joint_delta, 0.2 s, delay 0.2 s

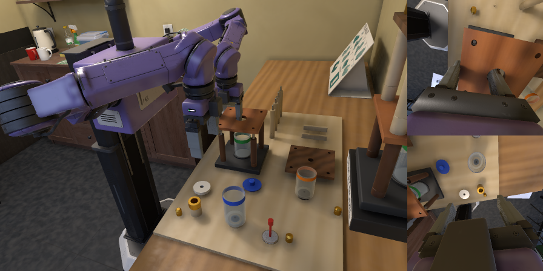R joints 135 61 62 111 -29 -115 84, 447 -268 263, 0 0 -100, 0 -100 0, 94. L joints 110 21 79 106 -43 -99 23, 413 1 176, 0 1 -100, 100 1 0, 60. Torso joints 717. Base. Camera 696 -769 627, -38 76 -53, 92 39 -10

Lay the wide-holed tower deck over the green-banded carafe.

L490499492503481514498490
